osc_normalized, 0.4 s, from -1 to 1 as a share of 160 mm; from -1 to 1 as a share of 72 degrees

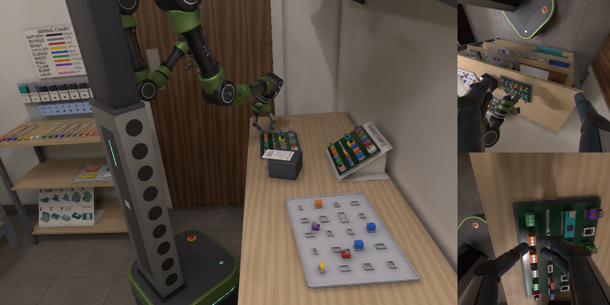R 516 -133 62, 9 -8 -99, 72 -68 12, 14, tips 0 -16 145, 12 15 146, -12 17 146. L 441 190 270, 0 -48 -88, 68 64 -36, 126, tips 0 75 145, 12 -74 147, -12 -74 147. Base. Camera -516 -1174 679, 54 71 -44, 76 -64 -10

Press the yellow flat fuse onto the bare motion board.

[-0.218, -0.425, 0.084, -0.001, 0.000, -0.268, 0.73, 0.000, -0.016, 0.007, 0.000, 0.011, -0.001, 0.000, 0.010, 0.006, 0.000, 0.000, 0.000, 0.000, 0.000, 0.000, -1.00, 0.000, 0.000, 0.000, 0.000, 0.000, 0.000, 0.000, 0.000, 0.000, 0.000, 0.000, 0.000]
